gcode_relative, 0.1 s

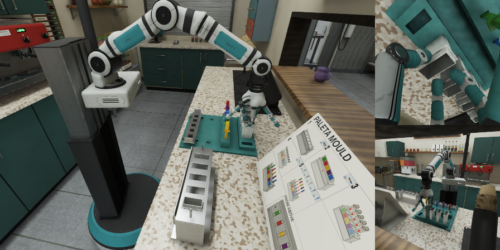R 718 -158 121, 0 0 -100, 25 97 0, 36, tips 0 -26 146, 113 -37 129, 16 21 147, -15 21 147, -113 -36 130. Base. Camera 403 -874 561, 3 84 -54, 100 -4 0

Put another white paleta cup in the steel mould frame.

G91 G1 X0.1 Y0.1 Z-3.3
